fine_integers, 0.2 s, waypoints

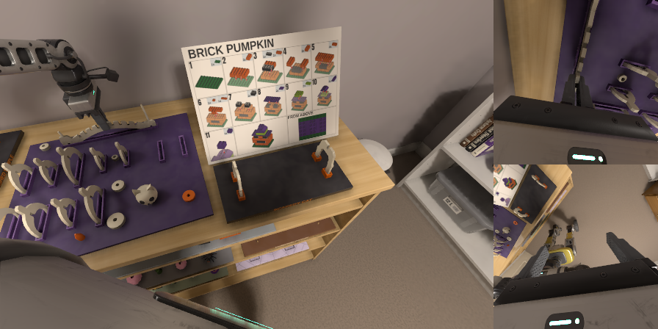R 316 -250 553, 0 0 -100, 0 -100 0, 110. L 456 567 56, 0 0 -100, -81 -58 0, 5. Base. Head 17 53. Camera 111 21 506, 58 17 -80, 29 -96 0
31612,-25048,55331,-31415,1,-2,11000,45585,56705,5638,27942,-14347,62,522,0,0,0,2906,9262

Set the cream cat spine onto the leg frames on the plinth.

31674,-25001,55296,-31410,-6,-2,11000,45585,56705,11638,27961,-14399,43,22,54,8,6,2801,9174
